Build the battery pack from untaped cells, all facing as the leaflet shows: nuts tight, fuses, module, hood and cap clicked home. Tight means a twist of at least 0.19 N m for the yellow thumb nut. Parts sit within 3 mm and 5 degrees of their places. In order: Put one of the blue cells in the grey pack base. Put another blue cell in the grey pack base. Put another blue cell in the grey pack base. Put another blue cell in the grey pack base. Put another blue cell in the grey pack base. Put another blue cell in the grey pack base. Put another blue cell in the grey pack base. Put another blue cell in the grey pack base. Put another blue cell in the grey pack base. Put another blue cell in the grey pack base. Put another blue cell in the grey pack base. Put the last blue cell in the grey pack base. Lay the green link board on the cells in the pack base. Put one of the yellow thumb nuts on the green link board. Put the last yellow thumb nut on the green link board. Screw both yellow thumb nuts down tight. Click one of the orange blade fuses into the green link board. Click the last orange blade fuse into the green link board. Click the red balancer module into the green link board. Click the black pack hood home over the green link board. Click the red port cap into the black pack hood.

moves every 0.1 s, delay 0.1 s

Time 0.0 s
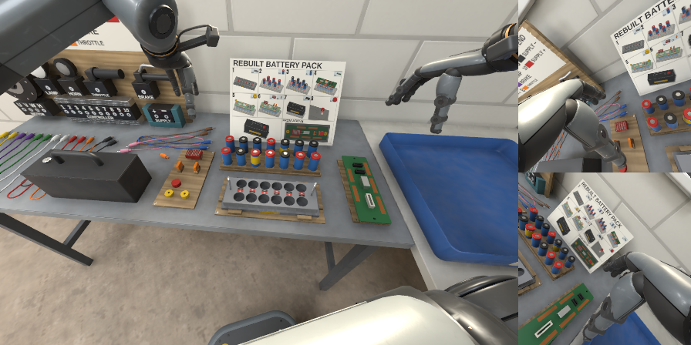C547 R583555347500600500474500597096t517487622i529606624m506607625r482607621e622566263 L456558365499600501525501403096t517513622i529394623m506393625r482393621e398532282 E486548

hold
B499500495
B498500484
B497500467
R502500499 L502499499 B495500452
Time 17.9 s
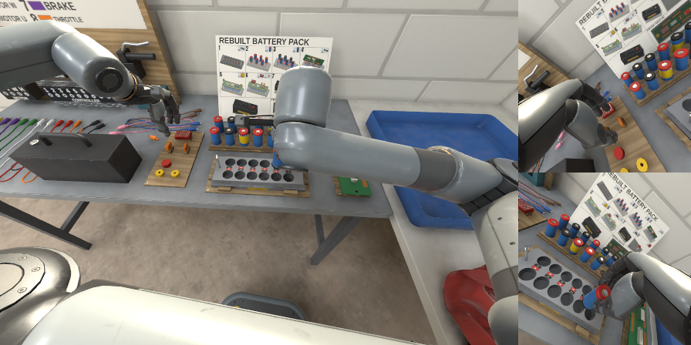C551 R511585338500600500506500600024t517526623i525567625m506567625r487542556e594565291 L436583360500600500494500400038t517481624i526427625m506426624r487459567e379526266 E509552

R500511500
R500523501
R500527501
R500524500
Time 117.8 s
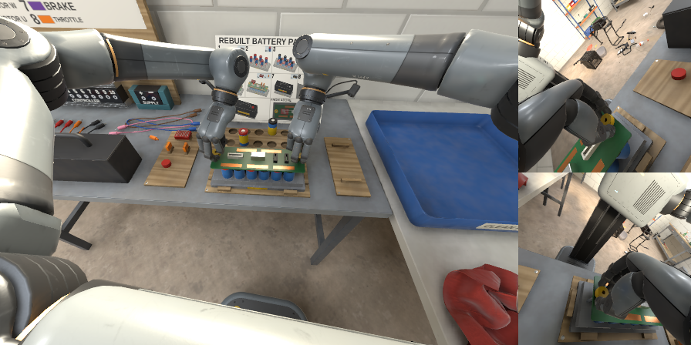C551 R529596344501600500449501414017t517531623i525565625m506564624r487540561e581526298 L467597348501600500551499586016t518470623i525436625m506439624r486457557e419527315 E509552

R499500501500552501500 L500502501500552500500e512476496
R499500502500551500500r500501497 L500502501500552500500
R499500502501551500500 L500502501501552500500
R499500502501552500500e520475468 L501502501501552500500
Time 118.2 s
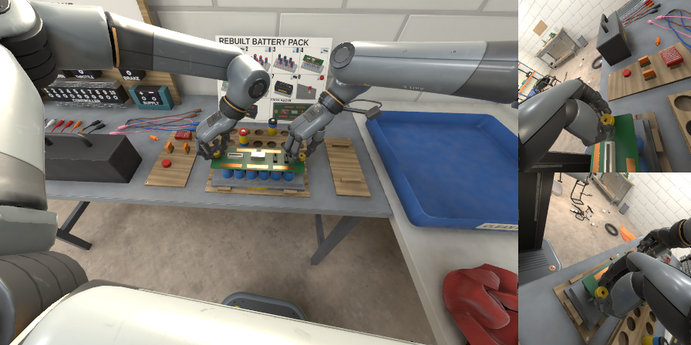C551 R529597344501600499401501485017t517530623i525564625m506563624r487541557e600521284 L467597348500600500599500516016t518470623i525436625m506439624r486457557e423517313 E509552

R499500502501549500500m500494497r500501499e505463471 L501502501500550500500t501482495m500507497
R499501502501546500500e487452477 L501502501500547499500e481488484
R499501503501537500500 L501502501500538499500
R499501502501525501500 L501502500500526500500
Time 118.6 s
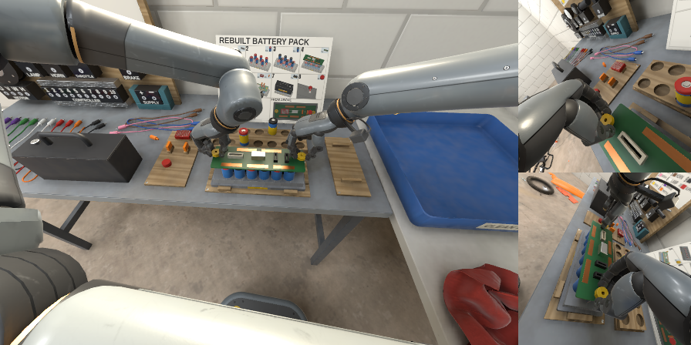C551 R529596344501600499411501546017t517529623i525563624m506562623r487542557e600507275 L468596348500600500589500455016t517470624i525436625m506439624r486457557e417512308 E509552

R499501503501519500500t501517495m500496498r500501500 L501502501500520500500e485503493
R499501502500518499500 L501502501500518500500
R499501502500518499500 L501502500500518499500
R500501503500517500500 L501502500499518499500
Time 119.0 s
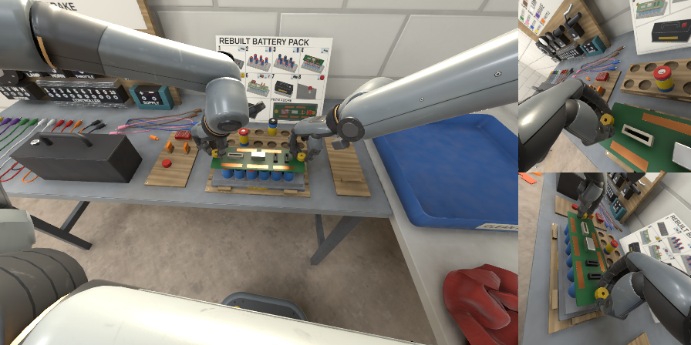C551 R529596344500600499429500570017t516529623i525562624m506562623r486543557e583490272 L468597348499600501572501430016t516470624i525436625m506438624r486457557e411512304 E509552

R501500503500511500500 L501502500499512499500
L501502500500504500500
hold
Rt504517495
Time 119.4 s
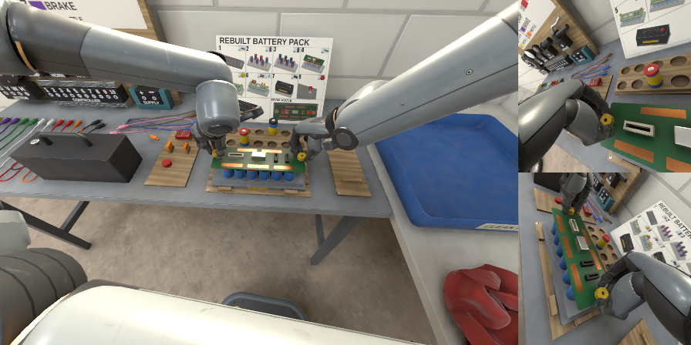C551 R529596344499600499439500579017t516529623i525563624m506562623r486543557e567483271 L468597348500600501562501421016t517470624i525436625m506438624r486457557e407513301 E509552

Rt503513497i500494498m500496499 Lt502486496i499509497m500507497
R500501501500499499500t501505499i500498500m500498500 L501501501t501495499i500504499m500503499
R500501499500497499500t499500500i500501500m500501500 L501499501499498500500t500501500i500499500m500499500
R499502498500485499500t499499500i500501500e544518505 L500499500500485500500t500501500
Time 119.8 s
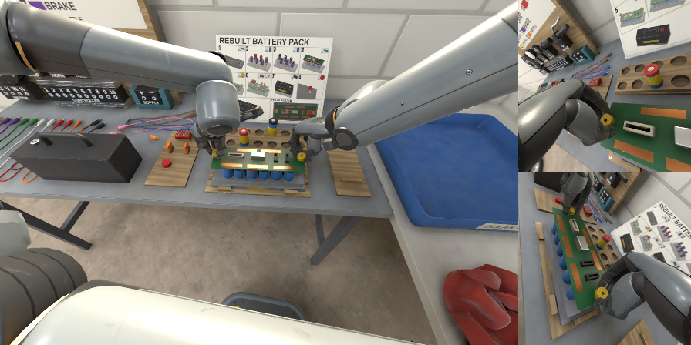C551 R529596343500600500438500578019t516528623i525564625m506563624r486543557e568483270 L468596348500600500563500422019t516472624i525436625m506438624r486457557e407512301 E509552

R498502498500471500500t499498500i500501500m500502500e583545509 L501500500500472500500t500501500i500498500m500498500
R502501500500465501500t500498500i500502500m500502500e586565510 L502500501500465500500t500501500i500498500m500497500
R506499502500462500500t500498500i500503500m500503500e562567511 L502500501500462501500t500504500i501494500m500494500r500500501
R504498502500459500500e535558515 L499500500499459501500i500495500m500495500r500501505
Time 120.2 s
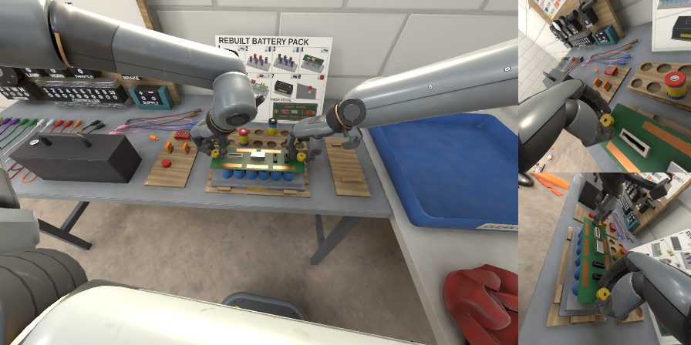C551 R528597343501600500408501539025t516525623i525566625m506567624r486543557e598506274 L467596348500600501592500462025t516474624i525432625m506433625r486457557e415514308 E509552

R500499501499456501500e511545522 L498500500499456500500t500502500i500498500m500496500r500503506
R499500500499451501500t500500499 L499500500500452500500m500499500r500502507
R499500500499448501500e482530533 L500500500500450500500r500501505e513510510
R499500501498448500500 L500501500499449500500i500501499e510505506
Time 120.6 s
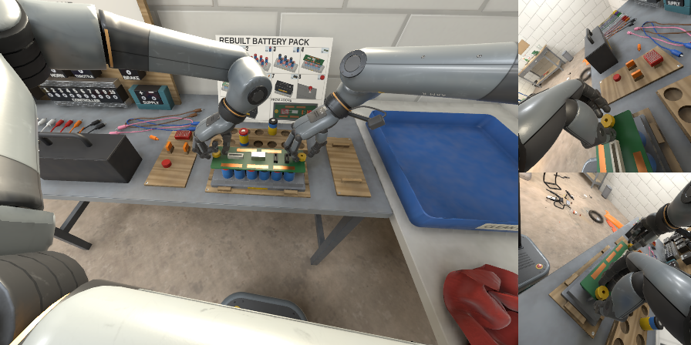C551 R530596344500600501405500468027t516525623i525568625m506568624r486543557e599523285 L468596347500600500594500533030t516476624i526430625m506430624r487460565e423518313 E509552

R498500500499447500500m500499499 L499500501500448501500r500500502
R498501500499448500500e464517528 L499499501500448501500
R498501500499448499500e461510524 L499500500500449500500
R498500500500448499500e461504520 L499500500500449499500
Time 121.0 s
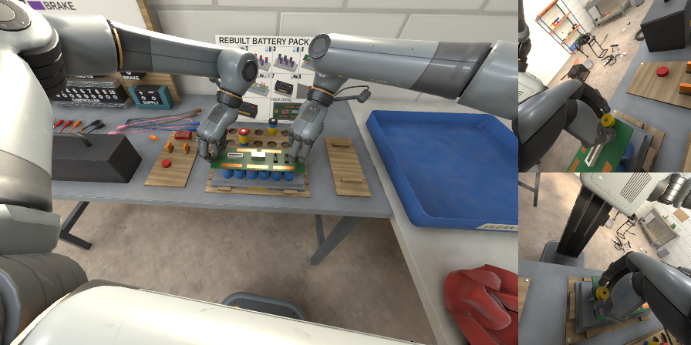C551 R530597344499600500448500415026t516525622i525568625m506568623r486543557e588529295 L468596348499600500551500586029t516476624i526431624m506430624r487460567e424522315 E509552

R498500500500447499500m500499500e464500514 L500500499500448500500
R498500500500448499500 L499500499500448500500
R498500499500448499500m500499500e479498506 L499500500500448500500
R498500499500447499500 L500499500501448499500
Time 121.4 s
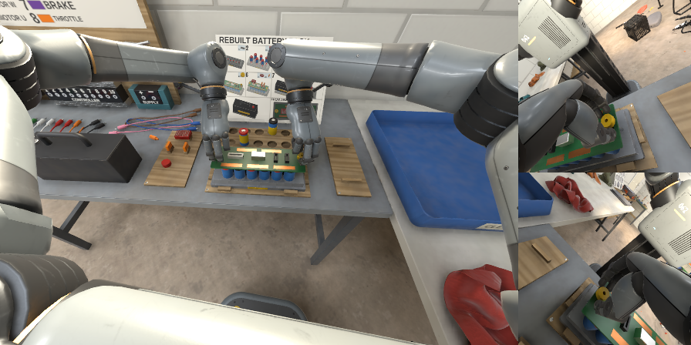C551 R529596344499600500535500406026t516525622i525567625m506567623r486543557e572530302 L468596348499600500465500594029t516476624i526431624m506430624r487460567e410525309 E509552

R498500500500459499500t500500501i500501500e490490500 L500499499501459499500
R497500499500481499500m500501500r500499502 L500499499500481499500
Rt501500501i500502500m500502501r500499505
Rr500499505
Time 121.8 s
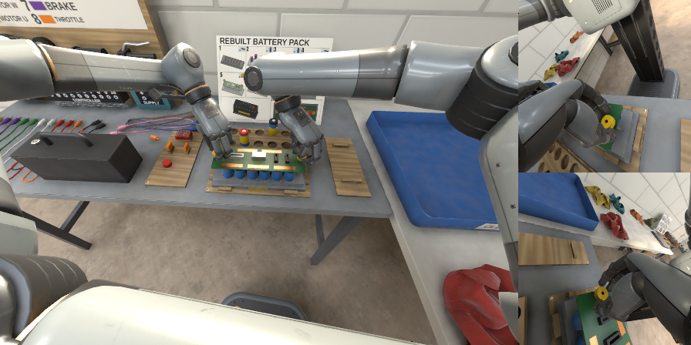C551 R529596344500600499567499425026t516525623i525568625m506567623r487542558e570528302 L468596348500600500433500575029t516476624i526431624m506430624r487460567e403525305 E509552

Rr500499505
Rt501505500i500495500m500496500r500498506 L499500499t501494500i500504500m500505500
R500500500501501500500 L498500499
R500501501501502500500t500505500i499495500m500495500 L498501500500502500500t500494500i500504500m500505500
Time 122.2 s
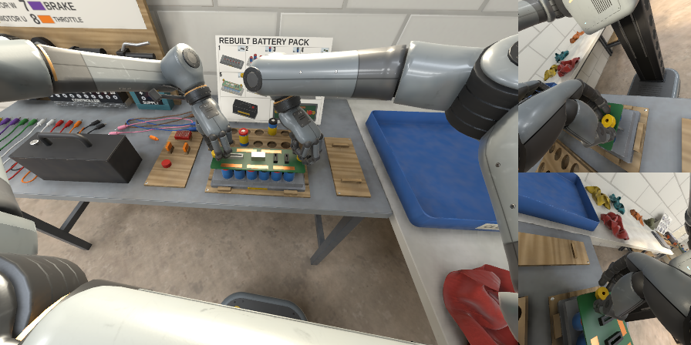C551 R529597344500600500566500425021t517528624i525566625m506566624r487540566e570528302 L468596348500600500434500575023t517473624i525434624m506434625r487460567e403526304 E509552

R501501501500504501500t500504500i500499500m500501500 L499501500500504500500t500500499i500504500m500505500
R501501500500515501500t500502499i500497499m500499499 L500500500500515500500i500504500m500505500
R501501500500533500500t501508497i500494498m500495498r500501498e503503500 L500500500500534500500t501495499i500501500m500501500
R501501500500546500500t502512497i499493498m500493498r500500497 L501501501501546500500t501487497i500502499m500503498r500499498
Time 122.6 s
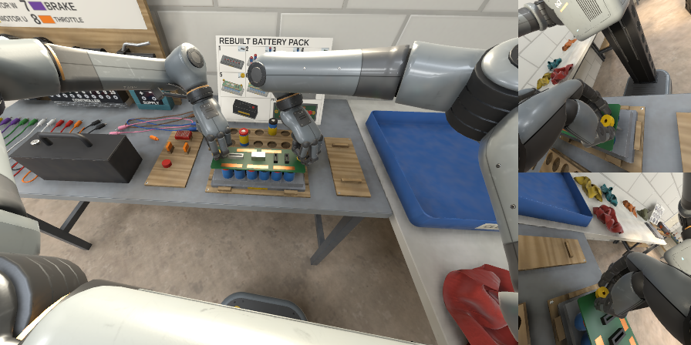C551 R529597344500600500544500410018t516530623i525564624m506565624r487540566e571528302 L467596348500600500456500590020t517473623i525436625m506437625r487460567e408526308 E509552

R501500500500550500500r500500497e515501496 L501501501501549500500t501484496i500504498m500504497r500500497
R501500500500550500500t502513496i499493498m500493498r500500497 L500500500500550500500t501484496i499507498m500506497r500500497
R501500500500549500500t502515495i499491497m500492497r500500497e526496490 L500500500500550500500t501484495i499508498m500507497r500500497
R501500499500550501500r500500497 L501500499500550501500t501482495i499508498m500508497r500500497
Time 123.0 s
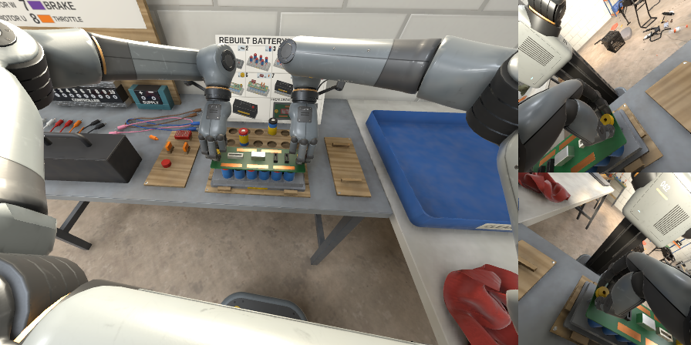C551 R529597344501600500470500404017t516531623i525564624m506565624r487540562e579528299 L467596348501600500530500595017t517470623i525436624m506437624r487460563e419525314 E509552

R501500499500550501500r500500497e539499480 L500500499501549501500r500500497e517487503
R501499499500550500500t503515495r500500497 L500500499501549500500r500500497
R500499499500549500500e539498473 L500500499500549500500
R500499499501549500500r500501498 L500500499500550500500r500499497
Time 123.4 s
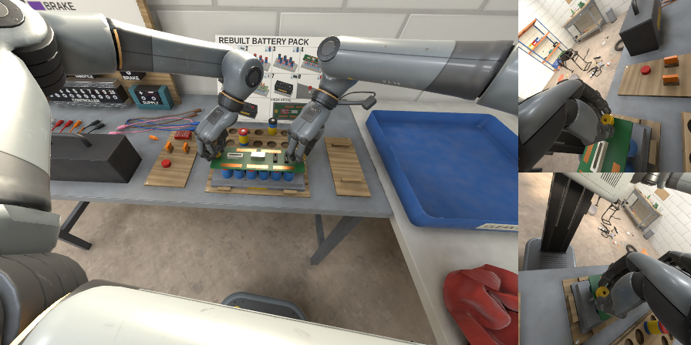C551 R529597344501600499413500451017t517531623i525564624m506564624r487540558e596527289 L467596348500600500587500549017t516470623i525436624m506437624r487460559e424520314 E509552

R500499499501550500500e528482468 L500500499500550500500
R500499499501550500500 L499500499501549500500
R499500500501548500500r500501499e505462471 L499500500501548499500r500499499e484485486
R499500500501543500500 L499500500500543499500
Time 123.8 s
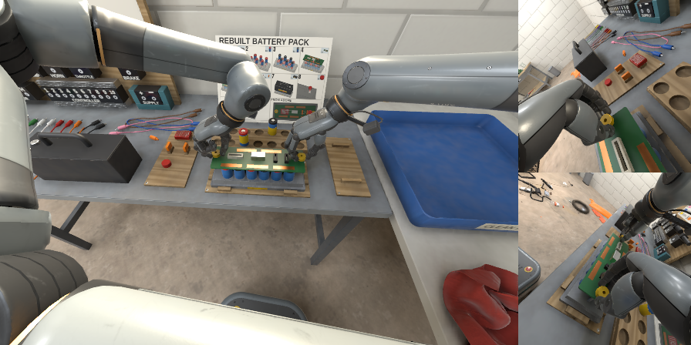C551 R529597343500600499403501524017t517531623i525565624m506564624r487541557e603515277 L468596348500600500597500476017t516470624i525436624m506437624r487458557e419514309 E509552

R499500500501535500500e479453484 L499500500500534500500
R498500500501529500500 L499500500500529500500
R498501499500526500500 L499500500500526499500
R500500500500519500500 L499500500500518499500
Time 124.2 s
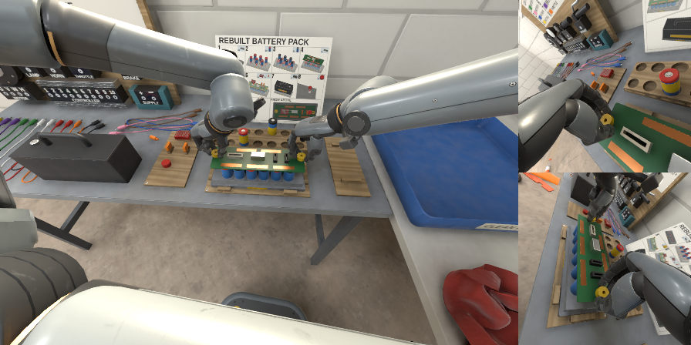C551 R528597343500600500422500562017t517531623i525564624m506564624r487542557e594499272 L467596348500600500578500437017t516470624i525436624m506437624r487458557e412512305 E509552

hold
Ri499492498r500501500
Rt501511498i500495499m500496499
R501500500500500499500t501510498 Lt502484495m500507497r500499500
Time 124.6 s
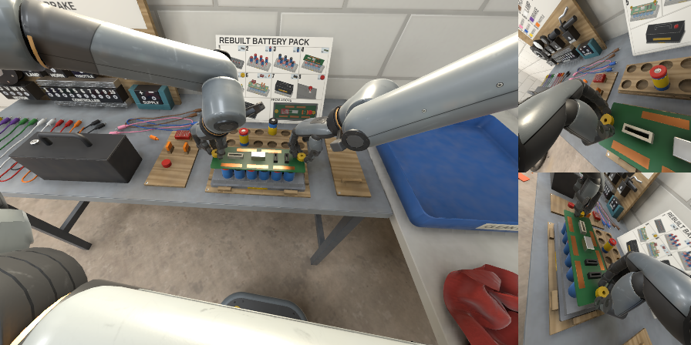C551 R529597343499600500429500571017t517531623i525564624m506564624r486543556e580488271 L468596348500600500570500429017t516470624i525436624m506437624r487458557e409512302 E509552

R500500500t500504499i500497499m500498499 Lt501493498i500503499m500503499
R499500500500499500500t500500499i500499500m500500499r500499500 L500500500500499500500t500501500i500499500m500499500r500501500
R498501499500491500500t500499500i500501500m500501500e535522503 L500500500500491500500t500501500r500501500
R499501499500480500500t500499500i500502500m500501500e565551505 L500500500500481501500t500501500i500498500m500498500
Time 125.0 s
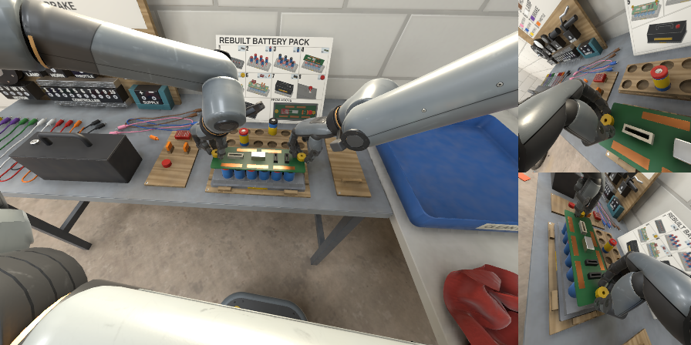C551 R528597343500600500425500567020t517528623i525565625m506565624r487542557e586492272 L468596348501600500574500433020t516472624i525435624m506436624r487458557e411512303 E509552

R503500501500475500500t500499500i500503500m500502500 L501500501500475501500t500501500i500498500m500498500
R505499502500474500500m500502500 L501500501500473500500t500503500i500496500m500496500
R502499501499467500500t500499500m500502500 L499500500500467500500t500504500i500496500m500496500r500501504e519504513
R500499500499458501500 L498500500499458500500i500498500m500497500r500501505
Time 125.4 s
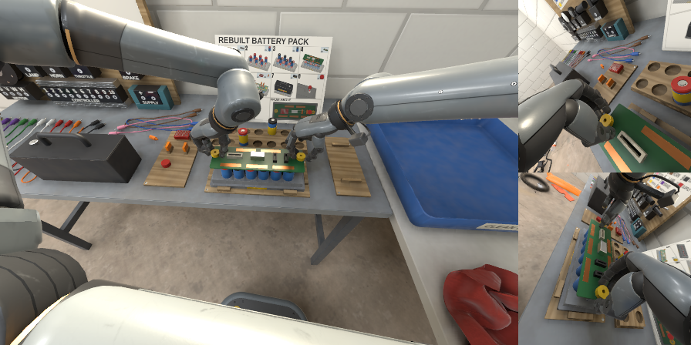C551 R529597343501600500405501530024t517527623i525568625m506568624r487542557e604514275 L467596348500600501596500471027t516475624i526431624m506432624r487458558e418513309 E509552

R500500500499451501500e494534527 L499501501499452500500r500501505
R500501501499449501500 L501501501499450501500r500501506
R498500501499446501500e472524535 L500500500500448501500
R498500500499446500500m500499499 L499500500500447500500r500500503e502513506
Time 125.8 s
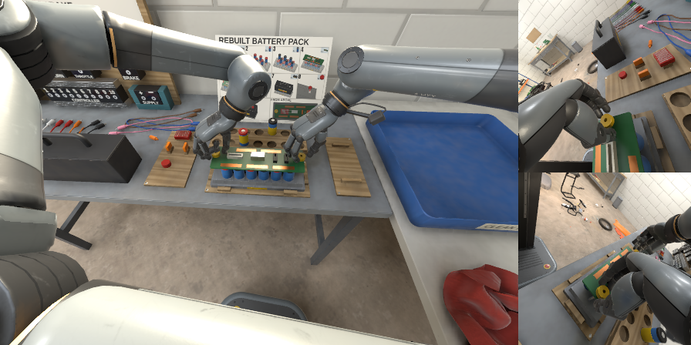C551 R530597343500600501411500455025t517527623i525569625m506569624r487542557e598527288 L467596348500600500589500546030t516476624i526430624m506430625r487460565e423520314 E509552

R498500500499447499500i500499499 L498500500500448500500
R498501500499447499500e460511526 L499500500500448500500r500500501
R499501501500447499500m500499500e460504521 L499500500500447500500
R498500501500447499500e463501516 L499500500500447500500
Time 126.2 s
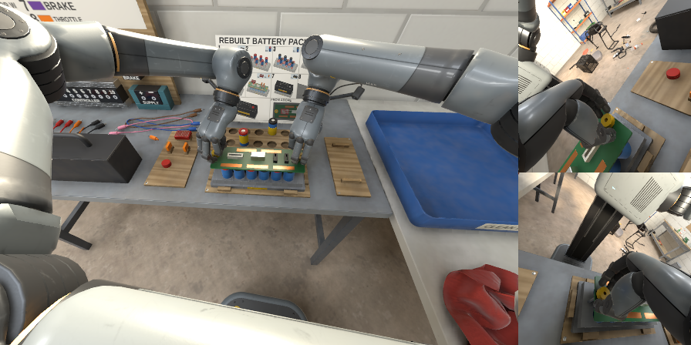C551 R530597344499600500462500408025t517527623i525568624m506568623r487542557e586532297 L467596348500600500538500593030t516476624i526430624m506430625r487460566e421524315 E509552

R498500500500446499500e468499512 L498500499500447500500
R497499500500446499500e472491507 L499500499500447500500
R497500500501447499500e479486503 L500500499500447500500
R498500500501447499500e488486500 L500500499501447499500
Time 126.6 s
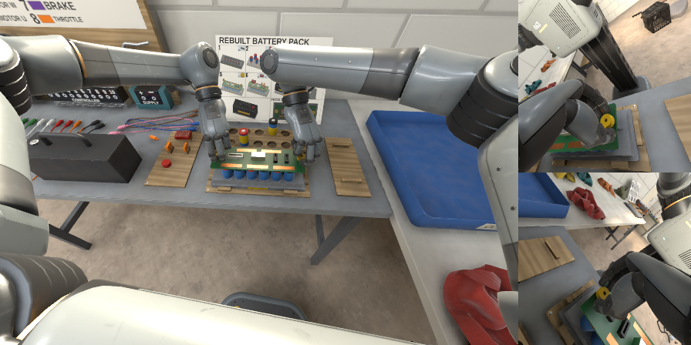C551 R529597344499600499541500409024t517527623i525568624m506568624r487542557e573531302 L467597348499600500459500591030t516476624i526430624m506430625r487460567e410527310 E509552

R498499499501459499500e494486498 L500500499501459499500
R499499499501481499500 L500499499500481499500
Rt500498500i500501501m500501501r500499505
hold
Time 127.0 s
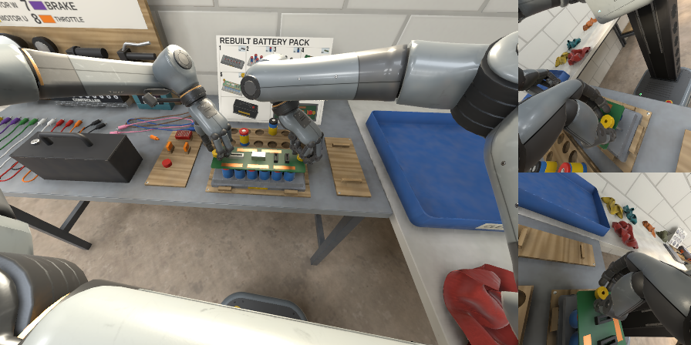C551 R529597344500600500578500438024t517527623i525568624m506568624r487542557e570526302 L467596348500600500421500562030t516476624i526430624m506430625r487460567e399526302 E509552

R500501500500500500500t500498500m500501500r500499505 L500501500
Ri500501500m500501500r500499505
Rr500499505
R499499499 L499500499
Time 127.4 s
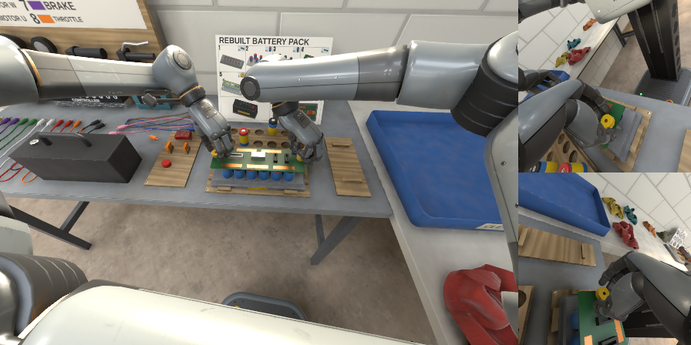C551 R529597344500600500578500438028t517525623i526569625m506569624r487540564e570526302 L467597348500600500422500562030t516476624i526430624m506430624r487460567e399526301 E509552

L499500499
hold
hold
hold
Rt500502500i500497500m500497500 Lt501496500i500502500m500503500
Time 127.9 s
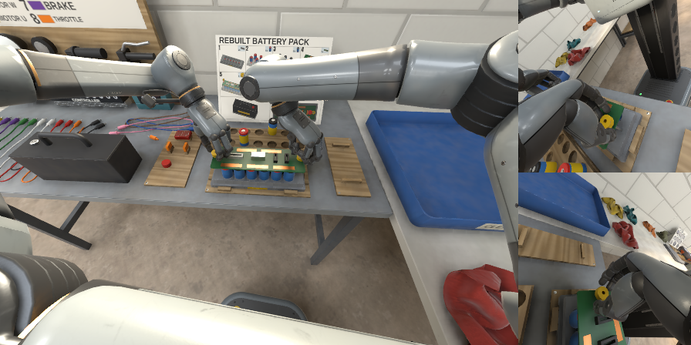C551 R528597344500600500578500438028t517525623i526570625m506569624r487540566e570526302 L467597347500600500422500562030t516476624i526430624m506430624r487460567e399526301 E509552

R500501500500501500500t500504500i500495500m500495500 L501500500500501500500t501494500i500504500m500505500
R500501500500503500500t500504500m500495500 L501500500500503500500i500504500m500505500
R501500500500508500500t500504500i500495500m500495500 L500500500500508500500t500499500i500504500m500505500
R501500500500525500500t500503500i500501500m500501500 L500500500500525500500i500504500m500505500
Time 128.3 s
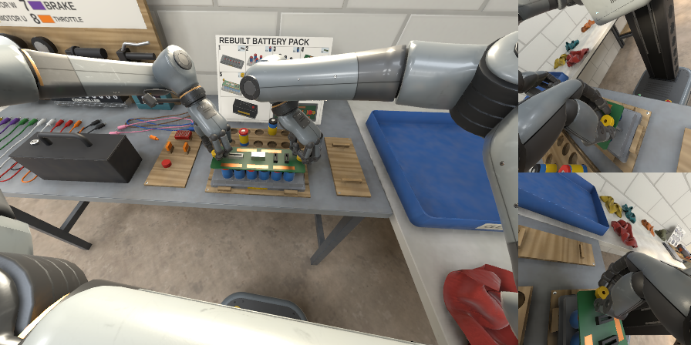C551 R529597344500600500576500435021t517528623i525566625m506565625r487540566e570526302 L467597347500600500424500565021t517473624i525434624m506435625r487460567e399526301 E509552

R501500500500543500500t500499500i500499500m500499500e501504501 L500501500500543500500i500504500m500501500
R502501500500551500500t501506498i500495498m500496498r500501499 L501501501500551500500i500504500m500499499
R502500500500552500500t502513496i499491497m500492497r500500497e515501496 L501500501501552500500t500495499i500501500m500503499e534497520
R501499499500551500500t502517495i499490497m500491496 L500500500501551500500t501488497i500504498m500506498r500500498
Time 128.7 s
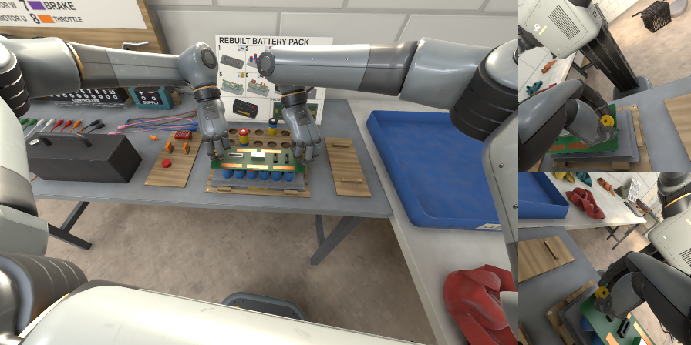C551 R529597344500600500522500403018t517529623i525564624m506564624r487540566e571528302 L467597347501600500478500598020t517473624i525437625m506436624r487460567e409527309 E509552

R501499499500552500500i499492498r500500497e527495489 L500500500501552500500t501482495i499508497m500509497r500500497
R501499499500552501500r500500497 L501500500500552501500t501480494i499509497m500509497r500500497
R500499498500552501500m500492497r500500497e542500480 L500499499500552501500r500500497
R500499498500552501500r500500497e546505475 L501499499501552500500r500500497
